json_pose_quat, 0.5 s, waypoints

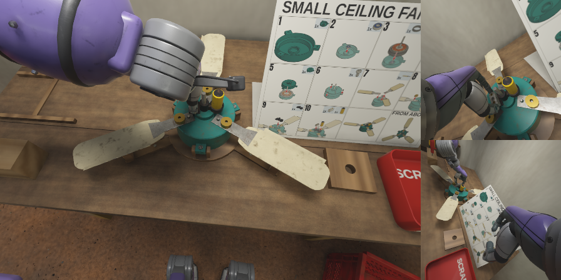R 364 -416 323, 0 -1 -100, 74 67 0, 16, tips 17 25 106, 17 69 108, 6 44 74, -10 40 66. L 445 73 118, 1 1 -100, -99 -14 -1, 17, tips 16 -25 124, 16 -70 125, 6 -45 62, -10 -43 56. Base. Head 6 61. Camera 159 6 469, 48 5 -88, 10 -100 0
{"right": {"position": [0.364, -0.416, 0.323], "rotation": [0.003, 0.404, 0.915, -0.002], "gripper": 0.016, "thumb": [0.017, 0.025, 0.106], "index": [0.017, 0.069, 0.108], "middle": [0.006, 0.044, 0.074], "ring": [-0.010, 0.040, 0.066]}, "left": {"position": [0.445, 0.073, 0.118], "rotation": [0.009, -0.754, 0.657, -0.001], "gripper": 0.017, "thumb": [0.016, -0.025, 0.124], "index": [0.016, -0.070, 0.125], "middle": [0.006, -0.045, 0.062], "ring": [-0.010, -0.043, 0.056]}, "base": [0.000, 0.000, 0.000], "head": [0.097, 1.070]}

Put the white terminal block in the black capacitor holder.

{"right": {"position": [0.364, -0.415, 0.323], "rotation": [0.000, 0.399, 0.917, 0.000], "thumb": [0.018, 0.024, 0.107], "index": [0.017, 0.070, 0.108], "middle": [0.006, 0.043, 0.074]}, "left": {"position": [0.445, 0.073, 0.112], "gripper": 0.001, "thumb": [0.016, -0.029, 0.123], "index": [0.016, -0.066, 0.125], "ring": [-0.010, -0.042, 0.057]}, "head": [0.098, 1.069]}
